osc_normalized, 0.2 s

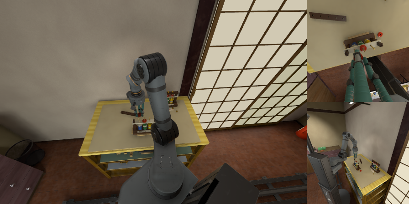R 466 -148 231, 0 -1 -100, -13 -99 1, 32. Base. Camera 2 116 866, 54 -47 -70, -65 -76 0

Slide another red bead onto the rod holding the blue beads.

[0.022, 0.052, -0.077, 0.000, 0.000, 0.000, 0.98, 0.000, 0.000, 0.000]
